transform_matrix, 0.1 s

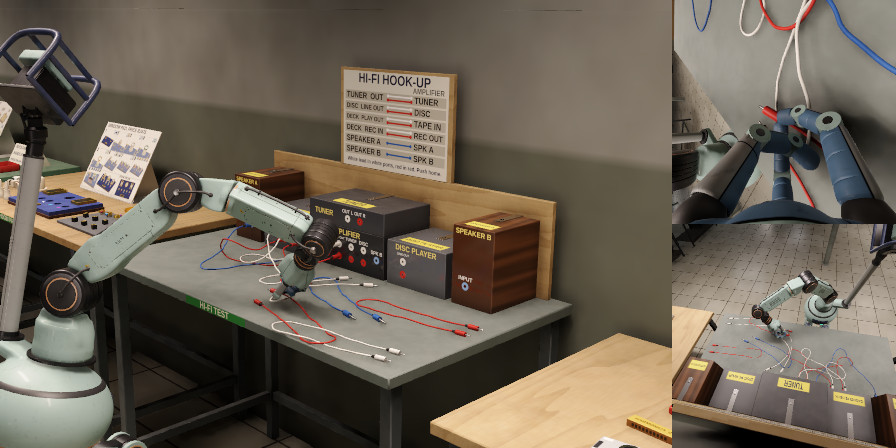R 419 -279 31, 9 69 -71, -9 -71 -70, 14, tips 0 27 100, 5 -3 140, -12 2 144. Base. Camera -935 -1950 745, 66 71 -24, 73 -68 0
matrix: 0.991 -0.092 0.093 0.419 -0.131 -0.708 0.694 -0.279 0.002 -0.701 -0.714 0.031; gripper: 0.014; thumb: 0.000 0.027 0.100; index: 0.005 -0.003 0.140; middle: -0.012 0.002 0.144
base: 0.000 0.000 0.000

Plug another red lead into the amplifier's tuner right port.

matrix: 0.991 -0.092 0.093 0.419 -0.131 -0.707 0.695 -0.279 0.002 -0.701 -0.713 0.032; gripper: 0.010; thumb: 0.000 0.028 0.100; index: -0.010 -0.003 0.130; middle: 0.000 0.000 0.138
